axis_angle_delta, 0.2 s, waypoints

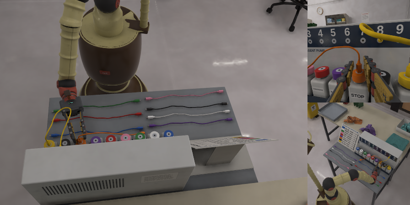R 733 15 865, 90 44 0, 44 -90 1, 27. Base. Camera 1243 291 1904, -57 1 -82, -10 99 8

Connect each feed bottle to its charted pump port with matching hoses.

position: -2.8 -1.1 0.3; gripper: 2.4
base: 0.0 0.0 0.0
